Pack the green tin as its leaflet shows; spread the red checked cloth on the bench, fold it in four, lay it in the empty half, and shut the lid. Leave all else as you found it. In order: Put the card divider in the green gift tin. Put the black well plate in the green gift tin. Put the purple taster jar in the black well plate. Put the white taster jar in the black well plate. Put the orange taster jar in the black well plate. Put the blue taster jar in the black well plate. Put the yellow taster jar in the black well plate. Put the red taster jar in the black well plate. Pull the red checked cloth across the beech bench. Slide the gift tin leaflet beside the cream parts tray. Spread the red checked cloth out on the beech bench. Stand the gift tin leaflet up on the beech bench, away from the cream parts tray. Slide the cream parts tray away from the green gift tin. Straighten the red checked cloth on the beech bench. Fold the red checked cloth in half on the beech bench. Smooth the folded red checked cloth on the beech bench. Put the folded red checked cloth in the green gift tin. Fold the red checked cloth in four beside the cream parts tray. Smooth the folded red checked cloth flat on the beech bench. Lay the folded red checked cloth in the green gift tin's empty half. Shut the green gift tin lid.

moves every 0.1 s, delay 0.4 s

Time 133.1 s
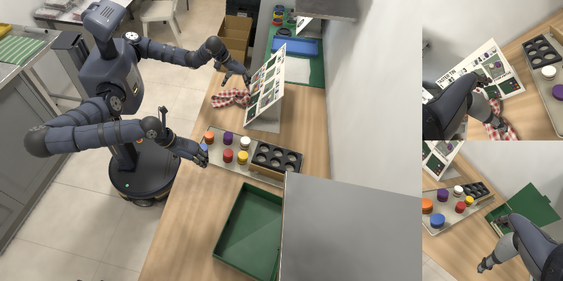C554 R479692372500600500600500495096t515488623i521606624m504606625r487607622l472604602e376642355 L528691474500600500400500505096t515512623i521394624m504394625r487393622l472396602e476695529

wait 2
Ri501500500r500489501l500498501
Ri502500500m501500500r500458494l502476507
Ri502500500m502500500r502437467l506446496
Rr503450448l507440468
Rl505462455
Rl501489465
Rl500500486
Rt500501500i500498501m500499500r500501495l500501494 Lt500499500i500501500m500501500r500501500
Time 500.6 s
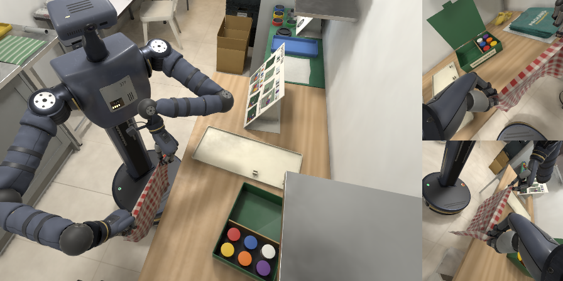C554 R429704308514598484530511595000t515542624i525549625m506548626r490543556l478542551e347668318 L451704376475596488418485555000t515459625i523448626m507450626r490457556l478459551e511676432

R504505501493484499500 L504505500500499498500e503491500
R504504500493484499500 L504504500500499498500e502492500
R503504500492485500500 L503503500e502492500
R502504500492486500500 L503502500500499499500e502491499
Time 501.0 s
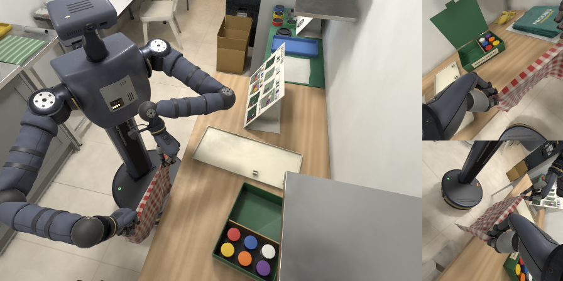C554 R431706309519595477507522597000t515542624i525549625m506548626r490543556l478542551e351668317 L453706376478597487416487553000t515459625i525449625m507450626r490457556l478459551e512672432

R502504501494488499500 L502502500e502490499
R502502500496491499500 L502502501e501491500
R501501500 Le501494500
hold
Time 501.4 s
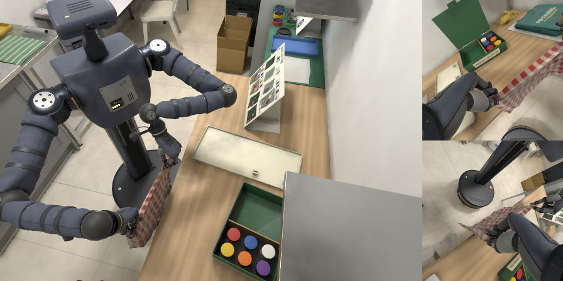C554 R433708309526592472485533593000t515543624i525549625m506548626r490543556l478542551e353667317 L455708375480597487415489552000t515459625i525448625m507450626r490457556l478459551e513669432

hold
hold
hold
hold
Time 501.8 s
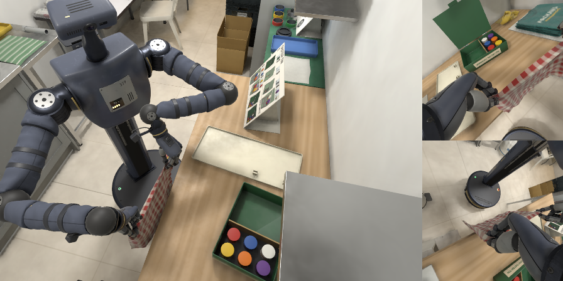C554 R434708309530591470476537590000t515543624i525549625m506548626r490543556l478542551e354668317 L456708375480597487415490551000t515459625i525448625m507450626r490457556l478459551e514666432

hold
hold
hold
hold
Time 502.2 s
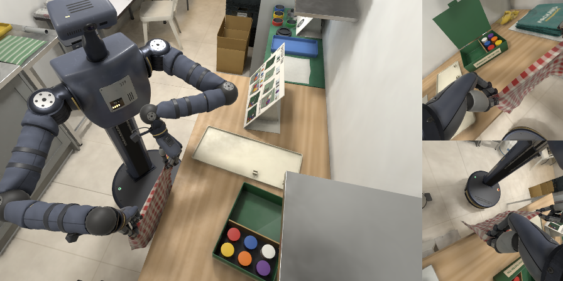C554 R434708309530591470476537590000t515543624i525549625m506548626r490543556l478542551e354668317 L456708375480597487415490551000t515459625i525448625m507450626r490457556l478459551e514666432

hold
R501501499 L501501500500499500500
R507507498499500499500 L508507499500498498500e503493502
R515514497499500498500 L517514498500497497500e505487505
R521520496499500497500 L525519496500495496500e506494509
R526524495498500496500 L530523495500494495500e505504511
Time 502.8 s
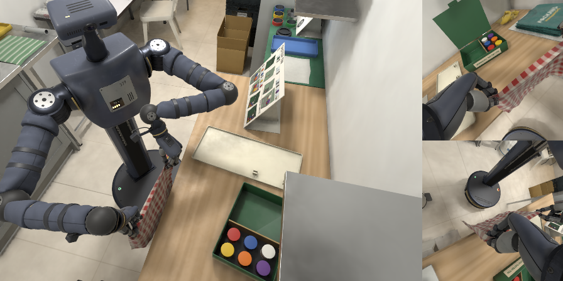C554 R434708309530591470476537590000t515543624i525549625m506548626r490543556l478542551e354668317 L456708375480597487415490551000t515459625i525448625m507450626r490457556l478459551e514666432

R527525494498500496500 L532525495500494494500e504507511
R527525494498500496500 L531526495500494494500e504508510
R527524494498500495500 L531525495500494494500e502508508
R527524495498500495500 L531524495500493494500e502508507
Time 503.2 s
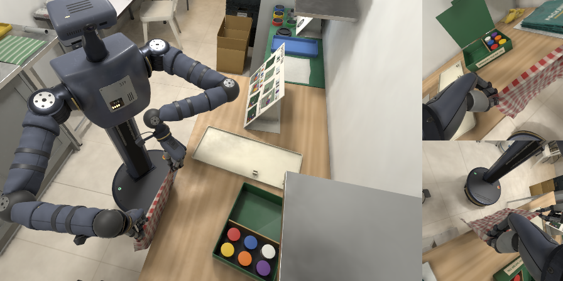C554 R439714308532590470477539589000t515543624i525549625m506548626r490543556l478542551e358670317 L462713374485598486412493547000t515459625i525448625m507450626r490457556l478459551e516663434

R527522495498500495500 L532523495499493493500e500508505
R528521494498500495500 L532522495499492493500e499508503
R528519494498500495500 L532520495500491493500e498507500
R529518494497501495500 L532518495500491493500e497507498
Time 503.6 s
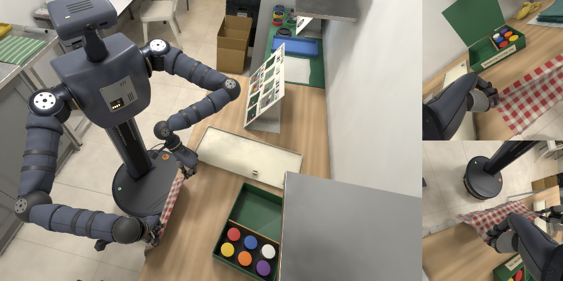C554 R451724306538587467479542588000t515543624i525549625m506548626r490543556l478542551e367675319 L475724372494599485408500539000t515459625i525448625m507451626r490457556l478459551e517666438

R529517494497501495500 L532516494500491492500e496507496
R529515494497501495500 L532515494501490491500e495507494
R528513494498501495500 L532514495501490492500e494507493
R528512494498501495500 L531513495500491493500e495506494
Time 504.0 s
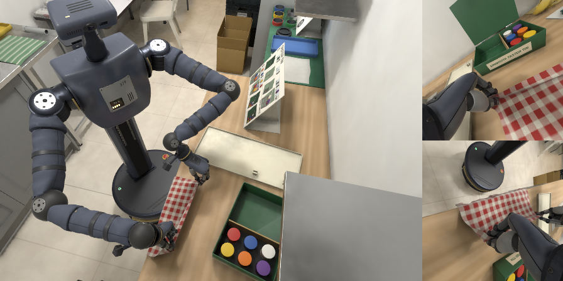C554 R464733303543583466482545587000t515543624i526549626m506548626r490543556l478542551e376679322 L489733369505599485404510528000t516459625i525448625m507451625r490457556l478459551e517669439

R526510494498501497500 L529511495500493494500
R524508495498501498500 L526508496500495496500
R521505495 L523506497
R517504496 L519504497
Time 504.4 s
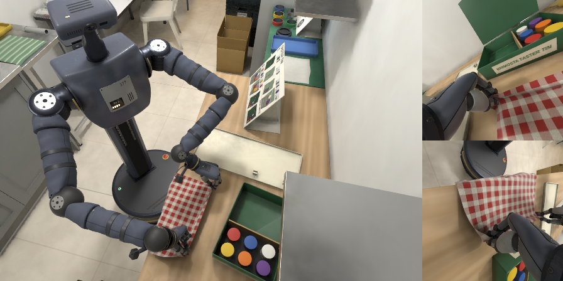C554 R476740301548579462486549586000t515543624i526550626m506548626r490543556l478542551e387681326 L503740366518598488403520515000t516459625i525449625m507451625r490457556l478459551e515672437

R510501497 L512502499
hold
hold
hold
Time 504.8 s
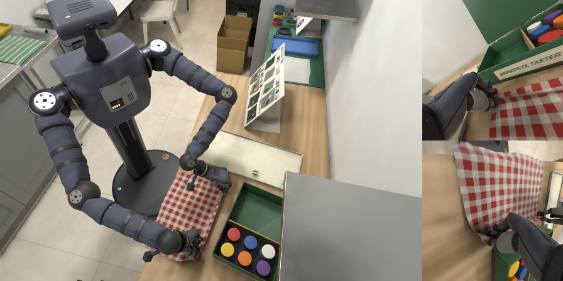C554 R487744299551577461489551585000t515543624i526550626m506548626r490543556l478542551e399680331 L514743364525596489404526508000t516459625i525449625m507451625r490457556l478459551e514673436

hold
R500500498t502521491 L502501502t502476490i496510496r499500500
R499500496t501513494i496494497m499495496r500499502l500499501 L503500502t501484494i497505498m499504497r499501502l500500501
R499499495t500498499i498505500m500508499r500498505l501499503 L504500503t500500498i499494500m500492499r500502506l500501503
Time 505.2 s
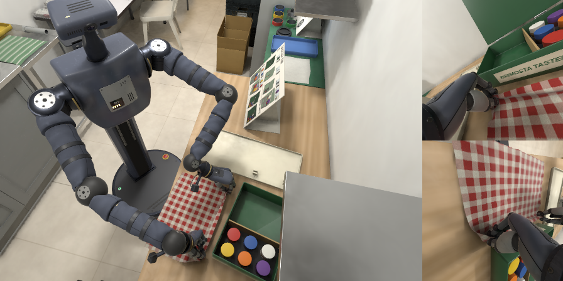C554 R489744299551576460489551585000t515543624i526550626m506548626r490543556l478542551e403679333 L517744364525596489404526508000t516459625i525449625m507451625r490457556l478459551e515673437

R498498495t500487500i499512499m500515500r500496507l501497506 L504500503t499512499i500486501m500485500r500501506l501502507
R498498495t499484501i500513500m501517500r500498507l501498507 L504500503t498514499i500486500m500485500r500501504l501501504
R499498496i500511500 L503499502i500492500r500500502
R500498497t500495500i500505500m500506500r500500502 L502499502t500505500r500500502l500500502
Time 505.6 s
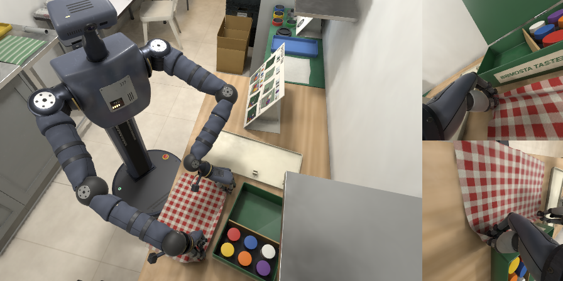C554 R490744298551576460489551585000t515543624i525550626m506548626r490543556l478542551e404679333 L518744364525596489404526508000t516459625i524448626m507451625r490457556l478459551e515673437

R500499497m500501501r500500502l500500501 L503499502m500500501r500500502
R499499494500503499500m500499500 L505499504r500500502
R499499491500506498500 L507498507r500500502l500500501
R497499488500508497500m500499500 L507494510e506492508
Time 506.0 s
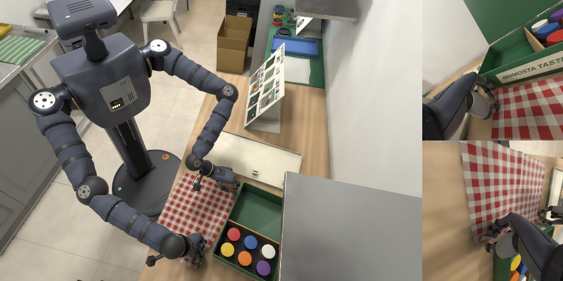C554 R489743296551576460489552585020t515529624i524564626m506565625r490540564l479539558e404678333 L519744365525596489404526508021t515471624i524434626m506435625r490459562l479460556e516673439

R496497488501510498500 L506490510r500501501
R495492490503513499500 L502483509
R493487494505515501500 L499477507
R492484498506516502500 L493475507501502502500
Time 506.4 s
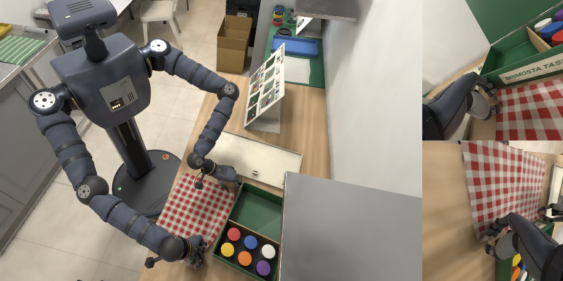C554 R489743293550576458493552585023t515528624i524566625m506566625r490540566l479539559e404678333 L521743367525596489404526508023t515472624i524434626m506435626r490459565l478461559e517672441

R491483501507516503500 L487477508502504504500
R491483502507516503500 L480482509503506507500e506486509
R491483502507516503500 L476487510504507510500
R491484501507516503500 L478491508504507509500
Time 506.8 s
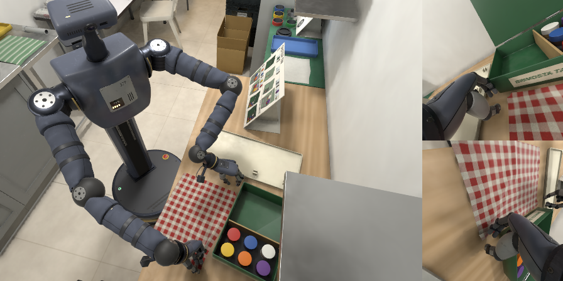C554 R486740289543577453510548587022t515528624i524566625m506565625r490540566l479539559e402677331 L523737370525596489404526508023t515472624i524434626m506435626r490460566l478461559e520668445

R492484501507515503500 L483494506503506507500
R494487500506512502500 L491497503
R496491500504508502500 L497498501500501502500
R498496501 L500500500500500501500
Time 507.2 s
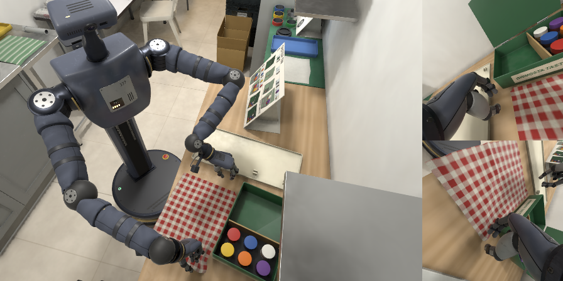C554 R482733289528583452529540587022t515528624i524566625m506565625r490540566l479539559e397676328 L514729374515599491403516516023t515472624i524434626m506435626r490460566l478461559e522662449

hold
R499500500500500500500
hold
R500500500
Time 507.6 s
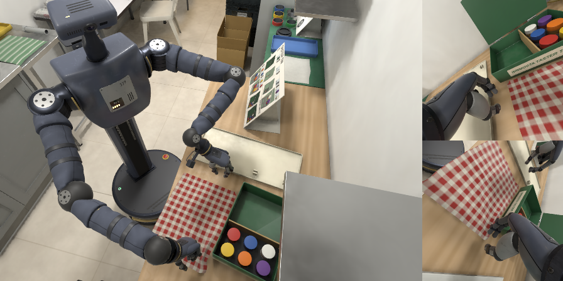C554 R479727290516588456543534584022t515528624i524566625m506565625r490540566l479539559e395674326 L509727376508599493403509522023t515472624i524434626m506435626r490460566l478461559e523661451

hold
R500500501501502500500t500491500i500508500m500509500e498496498 L499500500t500508500i500492499m500491499
R499501501502505499500t500483500i500517500m500517500e495498497 L498500500t500516500i500484499m500483499
R498501502503509498500t500483500i500517500m500517500 L497501499501501500500t500517500i500483500m500483500
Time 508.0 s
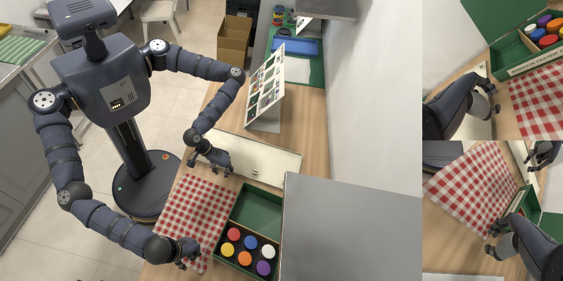C554 R478727290516588456543534583022t515528624i524566625m506565625r490540566l479539559e395674326 L510727376507599493403509522023t515472624i524434626m506435626r490460566l478461559e523661451

R497502503504513498500 L497501498
R496502504505516498500 L497501498500501501500
R496502504505517498500 L496501499500501501500
R497502505506517497500 L496502499501501501500
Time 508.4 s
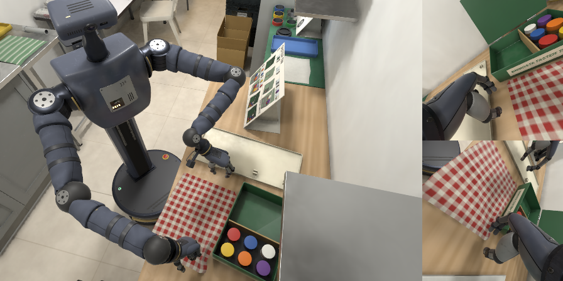C554 R478727290514589457548532582046t515517624i524578626m506578626r490540566l479539559e394673326 L509727376507599493403509522045t515483624i524423625m507423625r490460566l478460559e523661451

R497502504506517497500 L495502498501502501500
R496502504505517498500 L494503497501502501500
R496502504505517498500 L493503497501502501500
R496502504506517497500 L493503497501502501500
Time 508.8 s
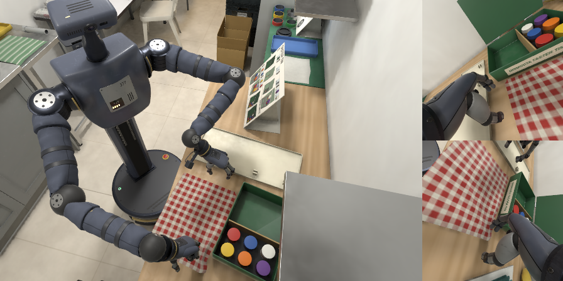C554 R477728292507592461567525570060t515509624i524584625m506584625r490540566l479539559e389676324 L508728375506600494403508524060t515491624i524416625m507416625r490460566l478461559e523662450

R496502504506517497500 L492503497501502501500
R496503504505517498500 L492504496501503501500
R496502504505517498500 L491504496501503501500
R496503504506517497500 L492504496502503502500e497499492
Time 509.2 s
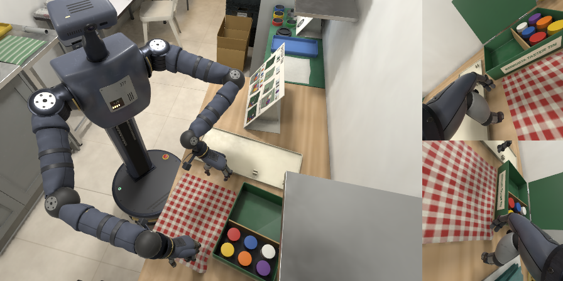C554 R475729294501594467583517553060t515509624i524584625m506584625r490540566l479539559e384679324 L505729374505600495404506527060t515491624i524416625m507416625r490460566l478461559e522662448

R496502504506516497500 L492504496
R496502503505516498500 L492503496501502501500
R496503504505517498500 L492503497501502501500
R496503504505517497500 L494503497501502501500
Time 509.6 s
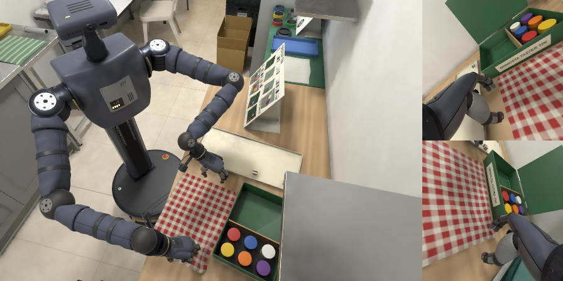C554 R473731296497597475595511531060t515509624i524584625m506584625r490540566l479539559e379681323 L501731372503600497405504531060t515491624i524416625m507416625r490460566l478461559e521664446

R495502504506517497500 L495503498501502501500
R495502504506517498500 L495502498501502501500
R496503504506517498500e492503500 L496501498
R496503504505517498500 L496501498500501501500
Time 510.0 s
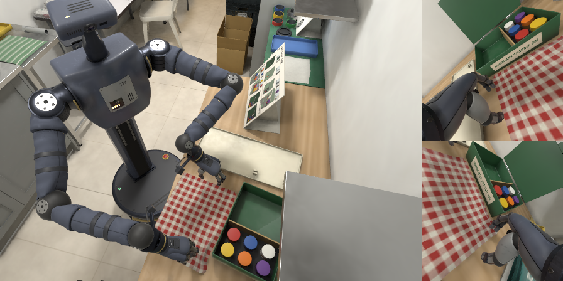C554 R471732298496599484600505507060t515509624i524584625m506584625r490540566l479539559e374684324 L498732371501600499406501533060t515491624i524416625m507416625r490460566l478461559e520664443

R496502503505516498500 L497501499
R496502503505514498500 L498501499500501500500
R497501503504511498500 L498501499501501500500
R498501502502507499500 L498501499
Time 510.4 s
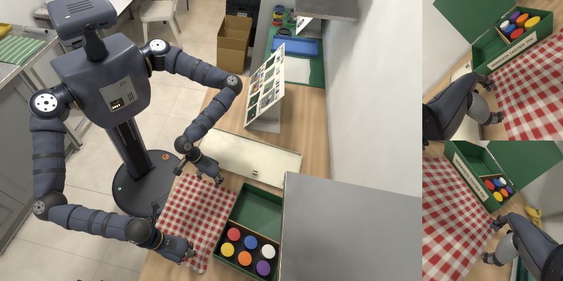C554 R469733300497600494598502482060t515509624i524584625m506584625r490540566l479539559e370686324 L496733370500600500407500536060t515491624i524416625m507416625r490460566l478461559e519664442

hold
hold
hold
R499507500 L500507500
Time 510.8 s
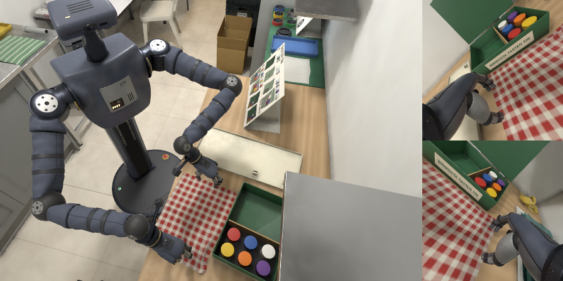C554 R468734301499600500593501464060t515509624i524584625m506584625r490540566l479539559e367688325 L495734369499600501407499537060t515491624i524416625m507416625r490460566l478461559e519665441

R499516500 L500516500
R499523501500501500500 L500522500500501500500e498508500
R500523501 L501524500e498508500
R500520501 L501520500
R500514500 L500514501
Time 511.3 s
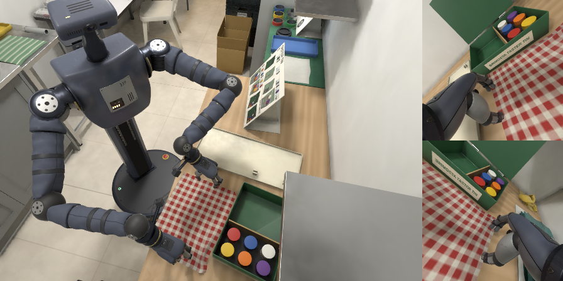C554 R468735301499600501593501463060t515509624i524584625m506584625r490540566l479539559e367689325 L495735369499600501407499537060t515491624i524416625m507416625r490460566l478461559e519666441

R500507500 L499507500
hold
L500502501m500499500
hold
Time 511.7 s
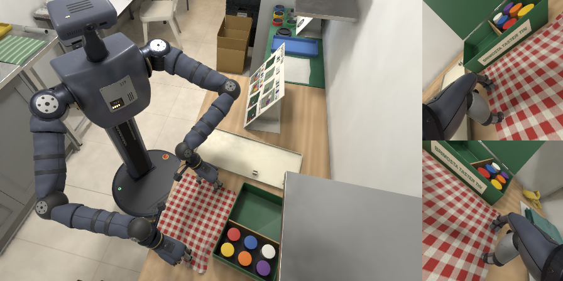C554 R467744301499600501593501462060t515509624i524584625m506584625r490540566l479539559e367692327 L495744369499600501407499538060t515491624i524416625m507416625r490460566l478461559e517670440

Rt500506500i500496500m500496500 L500502501500500501500t500494500i500504500m500504500
Rt500507500i500495500m500495500 Li500505500m500505500
R500502500i500495500m500495500
Rt500504500i500495500m500495500 Lt500496500i500505500m500505500
Rt500504500i500495500m500495500 Lt500496500i500505500m500505500
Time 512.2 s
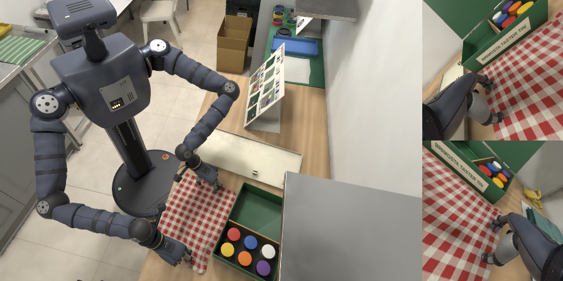C554 R468746301499600500593501462060t515509624i524584625m506584625r490540566l479539559e368693328 L495746369500600500407499538060t515491624i524416625m506416625r490460566l478461559e517671440

Ri500495500m500495500 Li500505500
Rt500503500i500495500m500495500 Lt500496500i500505500m500504500
Rt500503500i500495500m500495500 Li500505500m500504500
Rt500504500i500495500m500495500 Lt500496500i500505500m500504500
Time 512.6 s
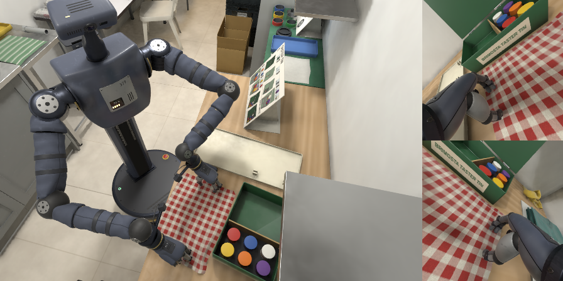C554 R468746301499600500593501462048t515516624i524579625m506579625r490540566l479539559e367693328 L495746369499600500407499538050t515485624i524419625m506421625r490460566l478461559e517671441

Rt500504500i500495500m500495500 Lt500496500i500505500m500504500
Rt500504500i500495500m500495500 Lt500496500i500505500m500504500
Rt500504500i500495500m500495500 Lt500496500i500505500m500504500
Rt500504500i500495500m500495500 Lt500496500i500505500m500504500
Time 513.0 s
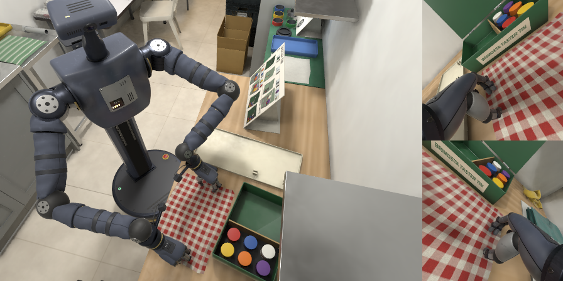C554 R468746301499600500593501462038t515520624i524573625m506573625r490540566l479539559e368693328 L495745369499600500407499538040t515480624i524424625m506426625r490460566l478461559e517671441

Rt500504500i499495500m500495500 Lt499496500i500505500m500504500
Rt499504500i499494500m500495500 Lt499496500i500506500m500504500
Rt499505500i500494500m500495500 Lt500496500i499506500m500504500
Rt500505500i500494500m500495500 Lt500496500i499506500m500504500
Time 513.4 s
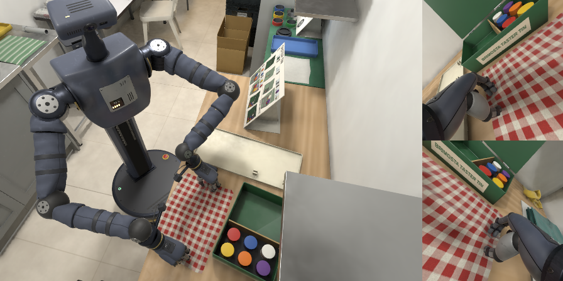C554 R468746301499600500593501462028t515524624i524568625m506567625r490540566l479539559e368693328 L495745369499600500407499538031t515476624i524429625m506431625r490460566l478461559e517671441

Rt500505500i500494500m500495500 Lt500496500i500506500m500504500
Rt500505500i500494500m500495500 Lt500496500i500506500m500504500
Rt500505500i500494500m500495500 Lt500495500i500506500m500504501
Rt500505500i500493500m500495500 Lt500495500i500506500m500504501
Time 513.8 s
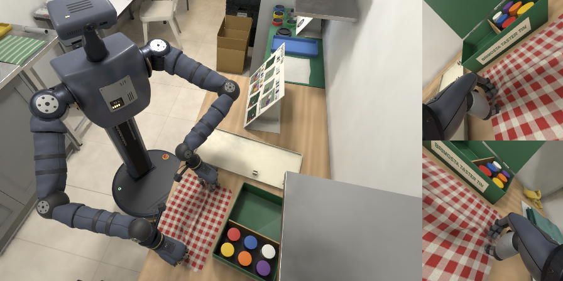C554 R468746302499600500593501462017t515529624i524561626m506561625r490540566l479539559e367693328 L495745369499600500407499538021t515471624i524435626m506436625r490460566l478461559e517671441

Rt500506500i500493499m500494500 Lt500495500i500506500m500505500
Rt501506500i500494499m500494500 Lt500495500i500507500m500506500
Rt501507499m500494499 Lt500495500i500507499m500506500
Rt501507499i499499500m500498499 Lt500494500i500507499m500506500
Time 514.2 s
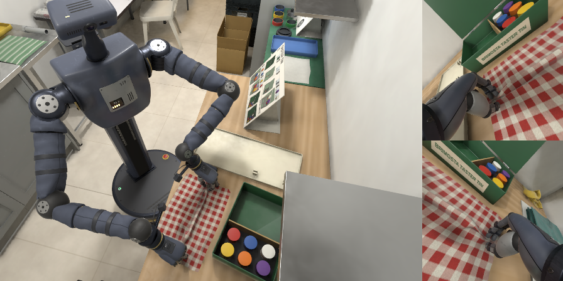C554 R468746301499600500593501462006t515534625i524555626m506555626r490540566l479539559e368693328 L495745369499600500407499538010t515467625i524442626m506441625r490460566l478461559e517671441

Rt502516495i497494498m499493496r500500498l500500499 Lm500506499
Rt503526489i496489495m498488493r500500497l500500497 Lt501486495i497507497m499506496r500500499
Rt504533485i495485493m498484491r500500497l501500497 Lt502475490i495511496m498511494r500500497l501500498
Rr500500497 Lt504467484i494515493m498515491
